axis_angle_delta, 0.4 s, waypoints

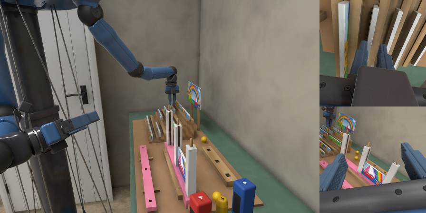R 403 -135 374, 21 98 7, 85 -22 48, 94. L 209 753 174, 0 0 -100, -77 -64 0, 20. Base. Camera 874 -495 581, -50 81 -29, 86 52 -3

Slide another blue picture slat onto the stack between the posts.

right position: 0.0 0.0 0.0
left position: 0.4 0.5 -3.9; rotation: -0.59 -0.54 -0.60 0.6
base: 0.0 0.0 0.0
